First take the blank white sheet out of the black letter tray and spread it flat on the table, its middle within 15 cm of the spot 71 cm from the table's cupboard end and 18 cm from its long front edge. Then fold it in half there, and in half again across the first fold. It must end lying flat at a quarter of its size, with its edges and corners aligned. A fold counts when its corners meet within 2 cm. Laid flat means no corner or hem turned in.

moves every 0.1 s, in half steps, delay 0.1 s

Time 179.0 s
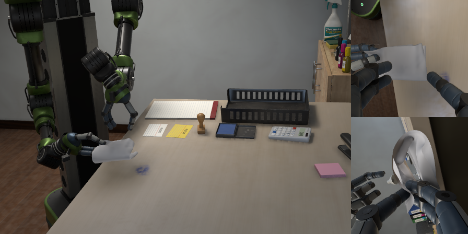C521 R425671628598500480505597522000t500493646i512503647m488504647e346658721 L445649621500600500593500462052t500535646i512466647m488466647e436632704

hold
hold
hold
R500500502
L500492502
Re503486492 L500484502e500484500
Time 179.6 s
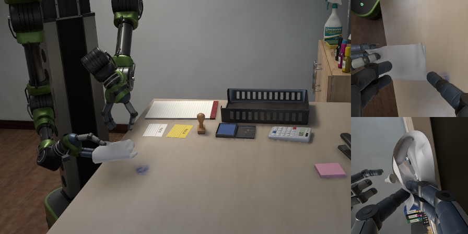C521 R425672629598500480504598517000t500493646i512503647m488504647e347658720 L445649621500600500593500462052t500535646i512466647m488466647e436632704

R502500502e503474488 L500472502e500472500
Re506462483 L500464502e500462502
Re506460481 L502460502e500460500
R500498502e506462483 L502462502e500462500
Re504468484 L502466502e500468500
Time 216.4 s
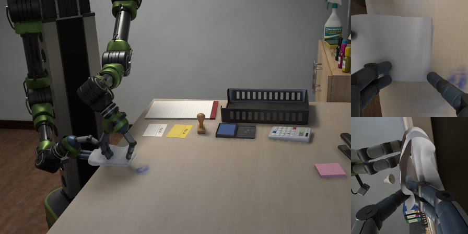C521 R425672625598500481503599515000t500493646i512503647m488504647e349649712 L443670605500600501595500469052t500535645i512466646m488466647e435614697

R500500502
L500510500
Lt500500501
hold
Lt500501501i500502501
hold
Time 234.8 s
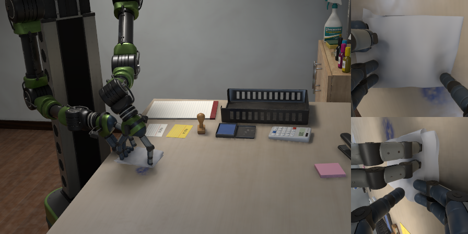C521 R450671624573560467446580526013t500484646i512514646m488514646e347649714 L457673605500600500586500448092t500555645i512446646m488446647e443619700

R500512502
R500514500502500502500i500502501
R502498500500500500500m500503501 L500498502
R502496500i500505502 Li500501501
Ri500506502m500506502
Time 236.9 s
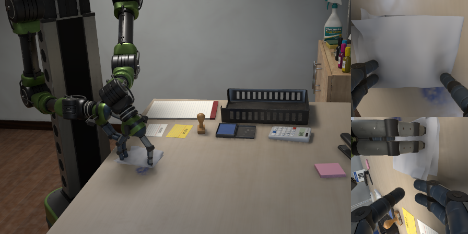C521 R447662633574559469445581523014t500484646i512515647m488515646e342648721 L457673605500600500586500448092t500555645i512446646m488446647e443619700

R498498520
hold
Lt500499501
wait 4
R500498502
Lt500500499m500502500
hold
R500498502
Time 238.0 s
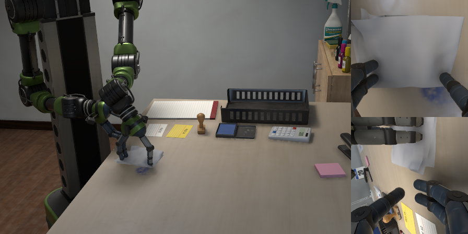C521 R446662636575559470445581522014t500484646i512515647m488515646e339648723 L457673605500600500586500448092t500555646i512446646m488446646e443619700

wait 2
R500496502
R500488502e500490500 L500502502e500490500
R500478502e500480500 Le500478500
R500468502e500468500 Le500466498
R500462502e500462498 Le500458498
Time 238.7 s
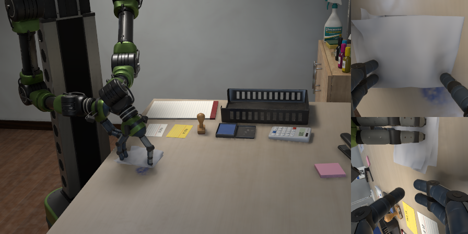C521 R446659636575559470445581522014t500484646i512515647m488515646e339647723 L457674605500600500586501448092t500555645i512446646m488446646e443618700

R502458502e500458498 Lt500500501e500454498
R502458502e500456498 Lm500502501e500452496
R502462502e500460498 Le500456496
R500468502e500468500 L502500502t500499500e500464496
R500478502e500480500 Le500476496
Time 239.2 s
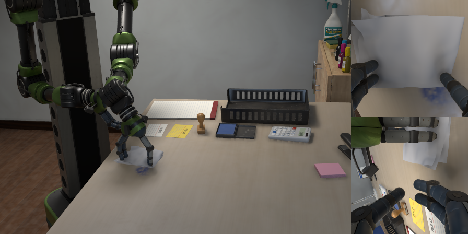C521 R446651636575559470445581522014t500484646i512515647m488515646e339638723 L457674605500600500586500448092t500555646i512446646m488446647e443608700

hold
Li500500501
hold
hold
R496502504515510490500t500493500i500507500m500507500 Lm500502500
R492506503533522478500t500487500i500513500m500513500
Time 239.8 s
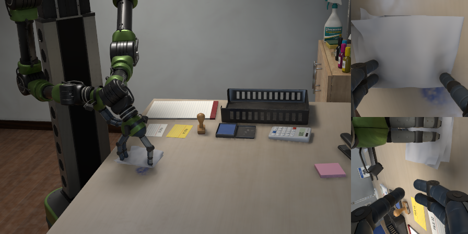C521 R446649636575559470446581523014t500484646i512515647m488515646e339635723 L458674605500600500586500448092t500555646i512446647m488446647e443605699

R487510505548532467500i500512500 Li500499500m500501500
R485512504555536462500 Lt500496500i500502500m500503500
R485512504559538460500 Lt500493500i500504500m500505500
R483514506561538463500
R485514506561540463500
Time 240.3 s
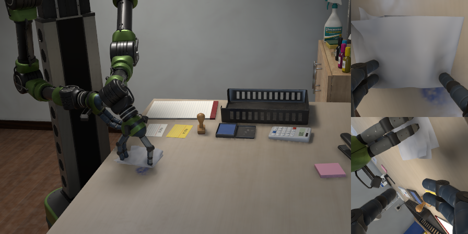C521 R444651636582550472476575562039t500471646i512528647m488527646e335634726 L458674605500600500586500448089t500553645i512447647m488447647e443605699

R485514504560540465500 Lt500496500
R488514501560540465500 Lt500497500i500502500m500503500
R492516497562538465500 Li500501500
R496518496562538465500 Lt500498500m500502500
R498520496562540467500
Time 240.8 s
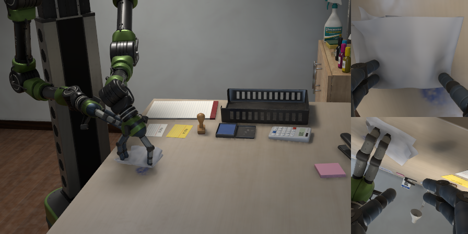C521 R441654636586541469514540591040t500471646i512528647m488528646e331633727 L458674605500600500586500448088t500553645i512447647m488447647e443605699

R498518496562540469500
R498518496564542471500 Lt500498500
R498516496564542471500 Lm500502500
R498516496563542473500
R503516494563542475500
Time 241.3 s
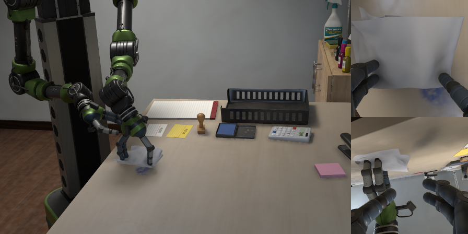C521 R441658635584537461546489588040t500471646i512528647m488528646e332634724 L458674605500600500586500448089t500553645i512447647m488447646e443605699

R507514493565542475500
R509512491565542477500
R511510489565542479500
R511510489566542483500
R511510489568542486500 Lt500499501
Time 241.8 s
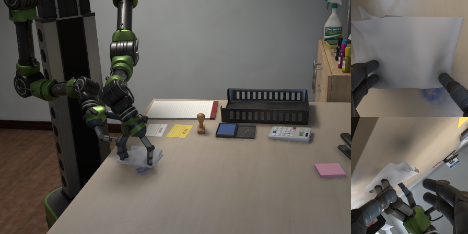C521 R442662632578543454563443553040t500471646i512528647m488528646e339636718 L458674605500600500586500448089t500553645i512447647m488447646e443605699

R511510489568542487500
R511510489569540492500
R511510487571538496500 Lt500498500
R511508487570536500500
R511508487562530503500
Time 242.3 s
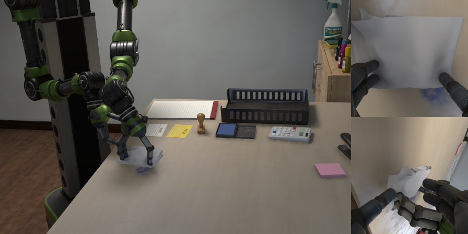C521 R444665629567561458566425497040t500471646i512528647m488528646e352637708 L458674605500600500586500448089t500553646i512447647m488447646e443605700

R507504493544520505500
hold
hold
R500500502502500500500 Li500501500
hold
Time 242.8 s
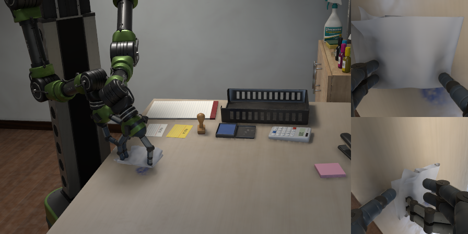C521 R445666628562571467566430472040t500471646i512528647m488528646e361635699 L458674605500600500586500448089t500553645i512447647m488447646e443606700

hold
hold
R504500498500496498500
R508502497498494496500
R511504493496492496500
R511504493496490496500 L500498502
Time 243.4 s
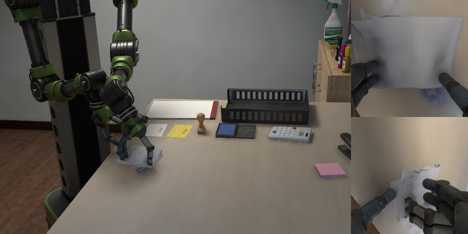C521 R446666628563571468565429473040t500471646i512528647m488528646e362635699 L458674605500600500586500448089t500553645i512447647m488447646e443606700

R511504493497490494500 L500490502
R511504495499490494500 L500482504
R508502497498494496500 L500472502
L500466502
L502462500
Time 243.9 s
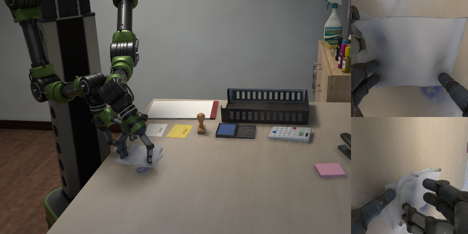C521 R448667626568568472564427478040t500471646i512528647m488528646e362635698 L458671605500600500586500449087t500552645i512447647m488448646e443606700

R500498502 L504460498t500503500i500499500m500498500
L508460497
L511464495t500503500
L509476495i500499500
Lm500499500
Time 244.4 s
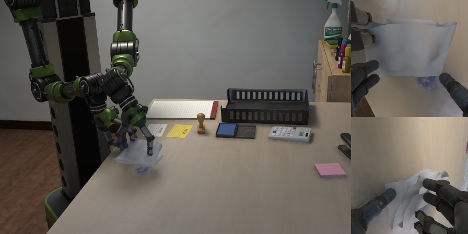C521 R448667626568568471564426479040t500471646i512528647m488528646e362635698 L459664604500600500586500448090t500554646i512447647m488447646e443606700

hold
hold
L517496496496498496500
L534494488495496491500
L553492480491492487500
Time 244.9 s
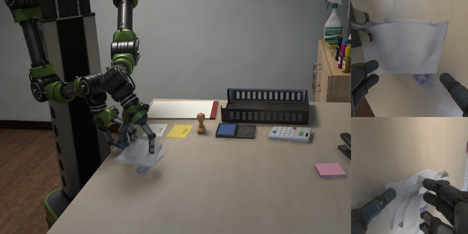C521 R448667626568568471564426479040t500471646i512528647m488528646e362635698 L461662603501600499586499449091t500555646i512446647m488446647e443605699

L561494475492492485500
L563502473490490483500
L559512474490492485500
L540530482493494489500
L521544488
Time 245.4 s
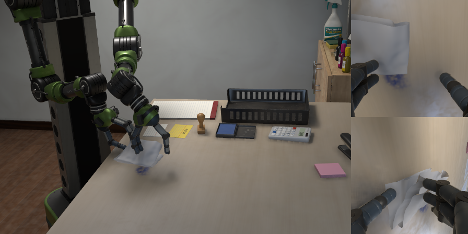C521 R448667626568568471564426479040t500471646i512528647m488528646e362635698 L473663597512599494588487455091t500555646i512446647m488446647e446600695

L509546495
L502538500
L500522502
hold
hold
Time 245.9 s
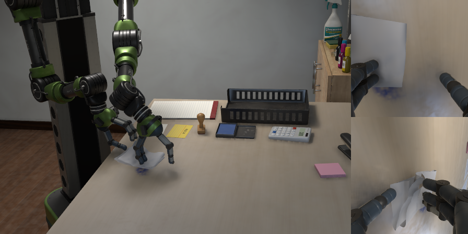C521 R448667626568568471564426479040t500471646i512528647m488528646e362635698 L475671595513599493588485456092t500555646i512446647m488446647e447592690

hold
hold
R507500495498502498500t500497500i500503500m500503500 L500500504
R515500490497504494500 L500502504
R522500486497504492500
R522500486497504492500 Lm500499500
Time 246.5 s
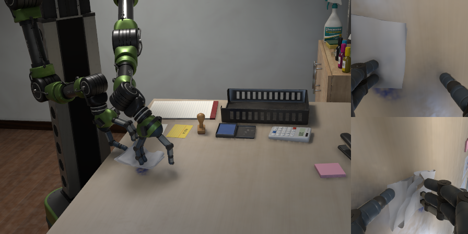C521 R450667625569566470562425479044t500469646i512530647m488530646e362635698 L475672595513599493588485456091t500555646i512446647m488446646e447591689

R524498487497504494500m500501500 Li500499499
R524498487497502494500
R524498487
R524498487496500496500
R524498487496500496500
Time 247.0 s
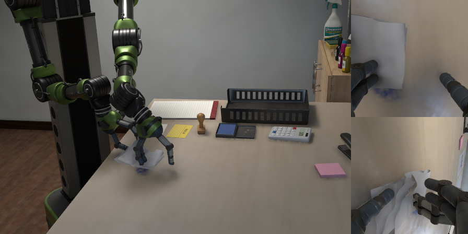C521 R455667621571562467559422479045t500468646i512531647m488531646e364635696 L475672595513599493588485456092t500555646i512446646m488446646e447591689

R523500489497500494500
Li500500501
R508498497
Rt500499500
Li500501500
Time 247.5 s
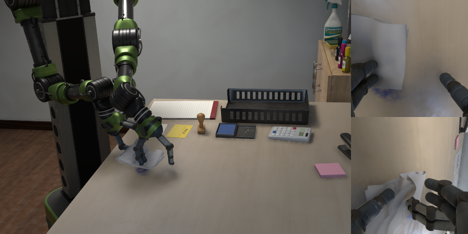C521 R459667619573559467556420480046t500468646i512531647m488531646e366634694 L475672595513599493588485456092t500555646i512446647m488446646e447591689

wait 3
R496498502t500505500i500495500m500495500
R494498503
R490498503t500506500i500495500m500495500
R490498503t500506500i500495500m500495500 Lm500499501
R490498503t500501500i500499500m500499500
R490498503t500505498i500496499m500496499
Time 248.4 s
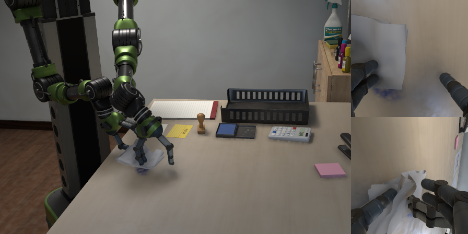C521 R457667619573559466556420480034t500474646i512525647m488525646e366634695 L475672595513599493588485456092t500555646i512446646m488446647e447591689

Rt500502500i500498500m500498500
Rt500505499i500496499m500497500
Rt500508498i500494498m500495499 Lm500498500
Rt500499500i500500501m500500501 Li500501501m500498499
Ri500502501m500501501
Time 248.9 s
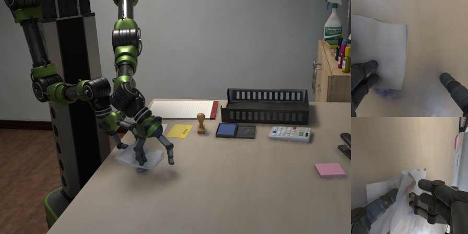C521 R456667620573559466556420480023t500480644i512520646m488521646e365634695 L475672595513599493588485456092t500555646i512446646m488446647e447591689

hold
Rt500498501 Li500501500
hold
Lm500499500
hold
R500498502 L502500504m500500499
L502502504
L502502504
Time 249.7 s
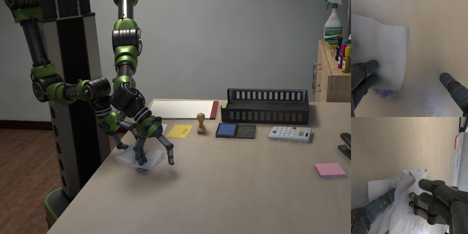C521 R456667620573559466556420480028t500477646i512522647m488522647e365634695 L475672595513599493588485456092t500555646i512446647m488445646e447591689

Lm500500501
L501502506
Li500501500m500501501
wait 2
R502504502
R502508500498500498500
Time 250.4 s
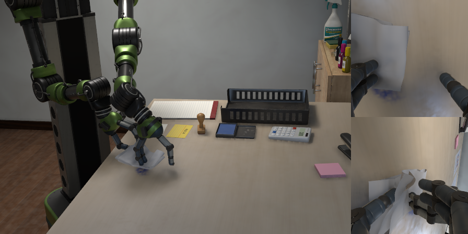C521 R456667620573559466556420480028t500477646i512522647m488522647e365634695 L475672595513599493588485456092t500555646i512446647m488445646e448590688

R506508499498500496500 Lm500502501
R508504497 Li500501500
R510500497
R513498495498500498500 Lm500502500
R512494497
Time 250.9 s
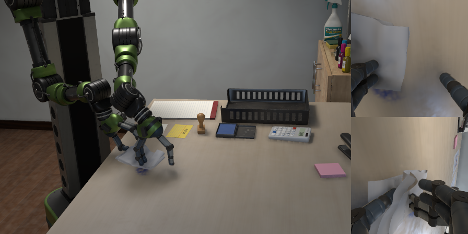C521 R457668619574558466555419481028t500477646i512522647m488522647e365634695 L475672595513599493588485456092t500555646i512446647m488446647e448590688

R510490497
L499502506
hold
hold
hold
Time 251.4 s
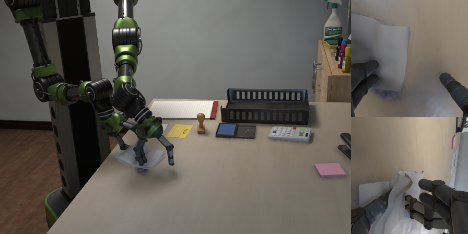C521 R459667618575557466554418481028t500477646i512522647m488522647e366634694 L475672595513599493588486455091t500555646i512447647m488446646e448590688

R498500502t500505500i500495500m500494500
R498500504
R496502504t500505500i500495500m500494500 Li500499500
R496502504t500505500i500495500m500494500
R496502504t500505500i500495500m500494500
R496500504t500505500i500495500m500494500
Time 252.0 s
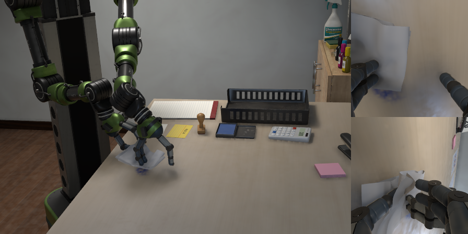C521 R458668619575557466554418481016t500483646i512516647m488515647e366634695 L475672595513599493588486455091t500555646i512447647m488446646e447590688

R496500504t500506500i500495500m500494500
R496502504t500506500i500494500m500494500
R496502504t500506500i500494500m500494500 Li500499500
Rt500506499i500494499m500494499
Rt500507499i500493499m500493499
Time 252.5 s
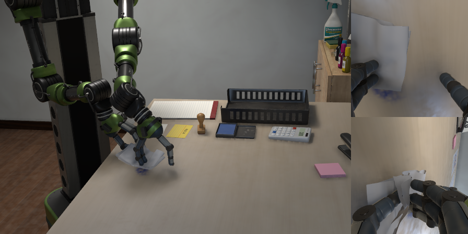C521 R457668619575557466554418481002t500490646i512510647m488507648e365634695 L475672595513599493588486455091t500555646i512446646m488446646e447590688

Rt500503499i500493499
Rt500502499i500493499 Lm500501501
Rt500506497i500496498m500494497 Li500498500
Rt500512495i500493496m500491496
Rt500516493i500490495m500488494
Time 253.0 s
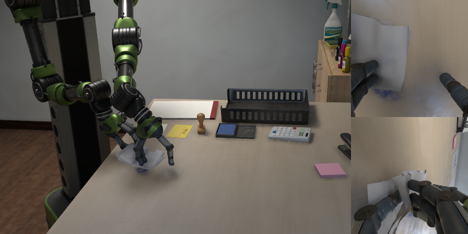C521 R457668619575557466554418481000t500490647i512505648m488505648e365634696 L475672595513599493588486455092t500555646i512446646m488446647e447590688

Rt500517492i500489494m500487493
Rm500487494
Ri500489495
Li500499500m500502500
hold
R496498504
R491500505502496502500
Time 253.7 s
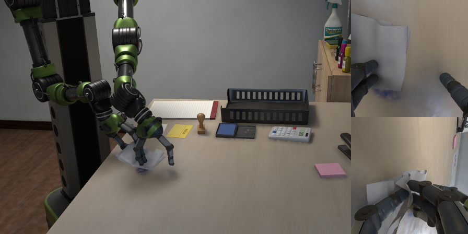C521 R457668619575557466554418481000t500491646i512505647m488505648e365634696 L475672595513599493588486455092t500555646i512446647m488446647e448590688

R485500504504494504500
R485500504503492506500
R485500504503494508500
R485502506501494508500
R485504506503494508500 Li500502501
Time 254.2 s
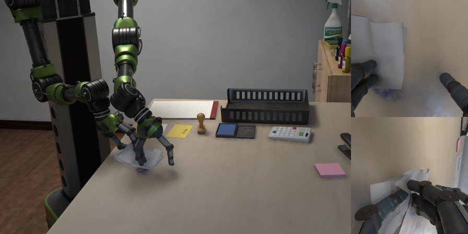C521 R455669619574560470558420482000t500491646i512505647m488505648e365634695 L475672595513599494588486455093t500555646i512444646m488446646e447590688

R485506506503492508500
R485506506503492508500 Li500504501m500503501
R485506506503492508500 Li500506501
R489504505 Li500507501
R493502505502496504500 Li500509501
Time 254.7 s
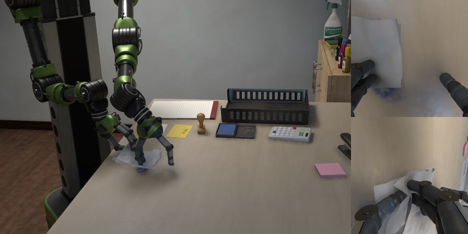C521 R452670620572565475563424484000t500492646i512505647m488505648e365634694 L475672595512599494588486455095t500555646i512441646m488444646e447590688

Li500510501m500505501
Li500511501
Li500511501m500505501
R498498504 Lm500506501
Li500505500
